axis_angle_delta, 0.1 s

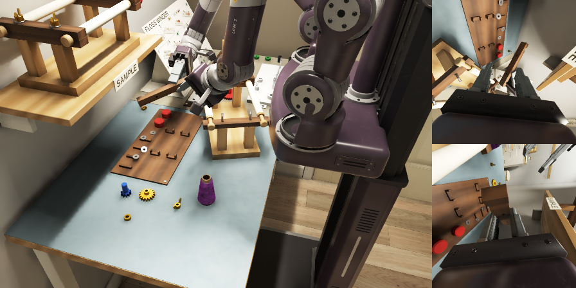R 467 -88 174, 1 94 -34, -7 34 94, 27. L 368 47 223, 62 -42 -66, 70 -9 71, 50. Base. Camera 101 801 700, 19 -76 -63, -97 -26 1

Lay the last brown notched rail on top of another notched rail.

right position: -4.5 -1.2 2.2; rotation: 0.42 0.83 -0.37 21.4; gripper: 0.0
left position: 0.5 -4.6 0.8; rotation: -0.52 -0.26 -0.82 14.7
base: 0.0 0.0 0.0
